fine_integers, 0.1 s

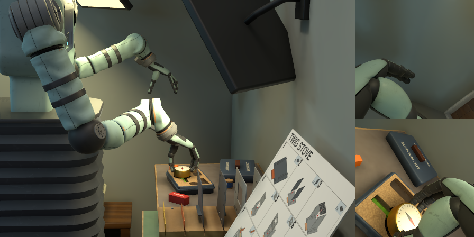R 397 10 51, 0 0 -100, 98 19 0, 41, tips 13 9 105, 18 63 105, 3 63 105. L 352 557 188, 0 0 -100, -100 -8 0, 81, tips 13 10 103, 18 -89 104, 3 -89 105. Camera 286 -1657 568, 6 98 -21, 100 -5 1
39688,1001,5148,-20011,-24207,-16,4120,1322,946,10456,1799,6331,10502,292,6321,10546,35247,55698,18840,23099,-21243,16,8060,1273,1031,10332,1780,-8900,10427,346,-8948,10526

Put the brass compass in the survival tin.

39593,990,4702,-20012,-24206,-22,2629,1387,2395,10316,1762,5439,10329,322,5775,10413,35245,55697,18839,23098,-21242,15,8060,1273,1031,10332,1780,-8900,10427,346,-8948,10526
